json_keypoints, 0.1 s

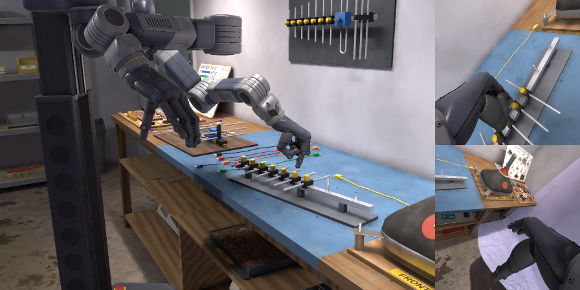R 291 -460 264, 0 0 -100, 94 -34 0, 96, tips 15 -12 123, 21 106 124, 4 106 125, -13 107 122, -28 104 102. L 569 -109 101, 0 0 -100, -98 -21 0, 0, tips 21 -44 80, 17 -50 125, 6 -44 75, -10 -40 66, -22 -39 60. Base. Camera 464 -1270 452, -9 97 -24, 100 9 -4
{"right": {"points": [291.9, -460.7, 383.6, 236.9, -440.6, 263.9, 346.1, -479.8, 263.4], "thumb": [15.0, -12.0, 123.1], "index": [21.1, 105.7, 124.2], "middle": [4.0, 106.3, 125.3], "ring": [-12.5, 106.7, 121.6], "little": [-28.1, 104.4, 102.2]}, "left": {"points": [568.6, -109.0, 221.3, 558.8, -111.0, 101.3, 578.4, -106.9, 101.3], "thumb": [21.4, -43.8, 80.3], "index": [16.8, -50.5, 125.4], "middle": [5.8, -43.9, 74.6], "ring": [-10.2, -40.3, 66.4], "little": [-22.3, -39.0, 60.1]}, "base": [0.0, 0.0, 0.000]}

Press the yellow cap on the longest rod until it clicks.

{"right": {"points": [291.4, -460.7, 383.7, 236.4, -440.7, 263.9, 345.5, -480.0, 263.4]}, "left": {"points": [591.9, -135.6, 220.4, 582.1, -137.5, 100.4, 601.7, -133.4, 100.4], "thumb": [21.1, -44.3, 80.5], "index": [16.9, -48.8, 125.1], "ring": [-9.9, -39.9, 66.6], "little": [-22.2, -39.1, 60.0]}, "base": [-0.1, 0.1, 0.000]}
